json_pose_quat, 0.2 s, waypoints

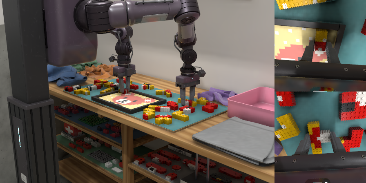R 537 -223 32, 0 0 -100, -100 4 0, 46. L 447 109 40, 0 0 -100, 100 -1 0, 28. Base. Camera -691 -1253 538, 64 72 -28, 74 -67 -2
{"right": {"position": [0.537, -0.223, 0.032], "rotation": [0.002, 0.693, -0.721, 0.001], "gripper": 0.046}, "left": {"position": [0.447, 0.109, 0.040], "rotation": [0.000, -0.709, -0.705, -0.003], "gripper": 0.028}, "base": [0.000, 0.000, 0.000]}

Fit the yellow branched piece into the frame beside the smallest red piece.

{"right": {"position": [0.538, -0.222, 0.042], "rotation": [0.002, 0.693, -0.721, 0.000], "gripper": 0.036}, "left": {"position": [0.447, 0.109, 0.051], "gripper": 0.037}}
